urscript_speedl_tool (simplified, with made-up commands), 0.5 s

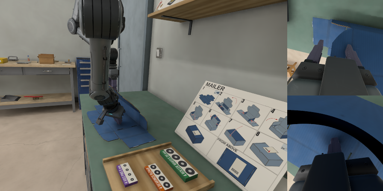R -106 375 750, 21 82 54, 93 0 -36, 0. L -185 247 955, 4 100 2, 53 0 -85, 66. Base. Camera 395, 2 29 96, 100 -6 0

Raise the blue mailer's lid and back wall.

right: speedl(in_tool([0.000, 0.000, 0.000, 0.00, 0.00, 0.00]), a=5)
right: rq_move(255)
left: speedl(in_tool([-0.009, 0.000, 0.022, 0.00, -0.04, 0.00]), a=5)
left: rq_move(76)
set_base([0.000, 0.000, 0.000])
